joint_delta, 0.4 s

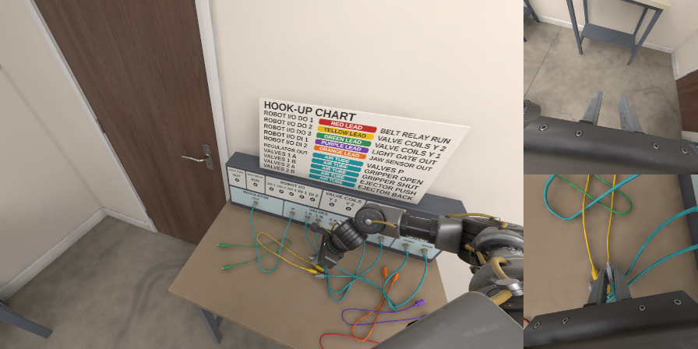R joints 28 60 -57 103 -51 -23 62, 426 -358 890, 24 25 -94, 74 -68 0, 14. L joints -56 15 71 129 -55 -36 82, 119 643 1042, 47 50 -73, 73 -68 0, 30. Torso joints 920. Base. Head -21 40. Camera 129 -31 1626, 71 -28 -64, -36 -93 0

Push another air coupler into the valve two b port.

R507545534586468460677486 B500500500
